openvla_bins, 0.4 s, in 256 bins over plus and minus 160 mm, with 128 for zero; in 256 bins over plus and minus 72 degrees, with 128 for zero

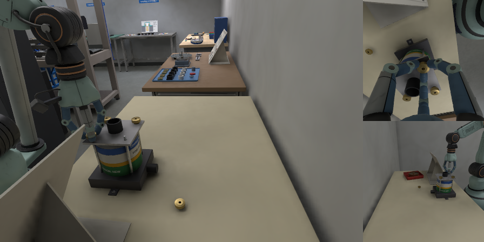R -236 33 526, 4 88 47, -53 -38 76, 20, tips 0 -18 145, 15 8 146, -16 10 146. Base. Camera 431, -5 -88 -47

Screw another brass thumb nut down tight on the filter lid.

128 128 129 131 206 169 7 128 132 125 123 125 123 133 124 123 128 128 128
